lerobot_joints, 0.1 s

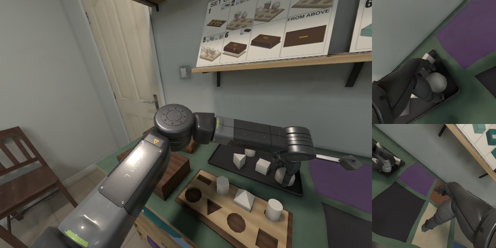R joints 140 65 -82 105 -86 101 -139, 440 -320 284, 0 0 -100, 100 0 0, 96, tips 15 -12 123, 21 106 124, 4 106 125, -13 107 122, -28 104 102. L joints 119 8 -111 78 76 -61 73, 622 -36 31, 1 0 -100, -100 9 -1, 70, tips 15 -4 124, 24 -89 125, 7 -89 125, -10 -40 66, -22 -39 59. Torso joints 176. Base. Head 34 17. Camera 162 51 429, 72 54 -43, 56 -82 -10
{"right_j1.pos": 140.4, "right_j2.pos": 64.8, "right_j3.pos": -81.7, "right_j4.pos": 104.8, "right_j5.pos": -85.7, "right_j6.pos": 100.6, "right_j7.pos": -139.5, "right_grip.pos": 100, "right_thumb_x.pos": 14.9, "right_thumb_y.pos": -12.0, "right_thumb_z.pos": 123.1, "right_index_x.pos": 21.1, "right_index_y.pos": 105.6, "right_index_z.pos": 124.2, "right_middle_x.pos": 3.9, "right_middle_y.pos": 106.3, "right_middle_z.pos": 125.3, "right_ring_x.pos": -12.5, "right_ring_y.pos": 106.7, "right_ring_z.pos": 121.6, "right_little_x.pos": -28.2, "right_little_y.pos": 104.4, "right_little_z.pos": 102.2, "left_j1.pos": 119.1, "left_j2.pos": 7.7, "left_j3.pos": -111.1, "left_j4.pos": 78.3, "left_j5.pos": 76.3, "left_j6.pos": -61.2, "left_j7.pos": 73.2, "left_grip.pos": 73, "left_thumb_x.pos": 15.2, "left_thumb_y.pos": -4.3, "left_thumb_z.pos": 124.4, "left_index_x.pos": 24.0, "left_index_y.pos": -89.1, "left_index_z.pos": 125.4, "left_middle_x.pos": 6.6, "left_middle_y.pos": -89.3, "left_middle_z.pos": 125.1, "left_ring_x.pos": -10.1, "left_ring_y.pos": -39.9, "left_ring_z.pos": 66.1, "left_little_x.pos": -21.7, "left_little_y.pos": -38.9, "left_little_z.pos": 59.3, "t1.pos": 176.4, "forward.pos": 0.0, "left.pos": 0.0, "turn_left.pos": 0.0, "pan.pos": 34.5, "tilt.pos": 17.2}

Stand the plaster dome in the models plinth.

{"right_j1.pos": 140.4, "right_j2.pos": 64.8, "right_j3.pos": -81.7, "right_j4.pos": 104.8, "right_j5.pos": -85.7, "right_j6.pos": 100.6, "right_j7.pos": -139.5, "right_grip.pos": 100, "right_thumb_x.pos": 14.9, "right_thumb_y.pos": -12.0, "right_thumb_z.pos": 123.1, "right_index_x.pos": 21.1, "right_index_y.pos": 105.6, "right_index_z.pos": 124.3, "right_middle_x.pos": 3.9, "right_middle_y.pos": 106.3, "right_middle_z.pos": 125.3, "right_ring_x.pos": -12.6, "right_ring_y.pos": 106.7, "right_ring_z.pos": 121.6, "right_little_x.pos": -28.2, "right_little_y.pos": 104.3, "right_little_z.pos": 102.2, "left_j1.pos": 119.1, "left_j2.pos": 7.8, "left_j3.pos": -111.1, "left_j4.pos": 78.3, "left_j5.pos": 76.3, "left_j6.pos": -61.2, "left_j7.pos": 73.1, "left_grip.pos": 64, "left_thumb_x.pos": 15.2, "left_thumb_y.pos": -9.3, "left_thumb_z.pos": 124.4, "left_index_x.pos": 24.0, "left_index_y.pos": -84.1, "left_index_z.pos": 125.5, "left_middle_x.pos": 6.6, "left_middle_y.pos": -84.3, "left_middle_z.pos": 125.1, "left_ring_x.pos": -10.1, "left_ring_y.pos": -39.7, "left_ring_z.pos": 65.9, "left_little_x.pos": -21.2, "left_little_y.pos": -39.0, "left_little_z.pos": 58.8, "t1.pos": 176.3, "forward.pos": 0.0, "left.pos": 0.1, "turn_left.pos": 0.0, "pan.pos": 34.5, "tilt.pos": 17.2}
